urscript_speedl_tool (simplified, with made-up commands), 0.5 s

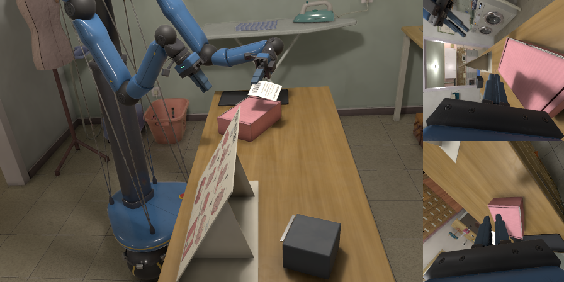R -70 525 1374, 54 83 -13, -62 49 61, 12. L 116 579 1520, -46 36 -81, 19 93 30, 0. Base. Camera 749, -5 48 88, 100 10 0

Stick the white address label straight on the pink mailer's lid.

right: speedl(in_tool([-0.127, -0.021, 0.156, -0.38, 0.08, -0.01]), a=5)
right: rq_move(221)
left: speedl(in_tool([0.086, 0.065, 0.100, -0.05, 0.25, 0.07]), a=5)
left: rq_move(255)
set_base([0.000, 0.000, 0.000])
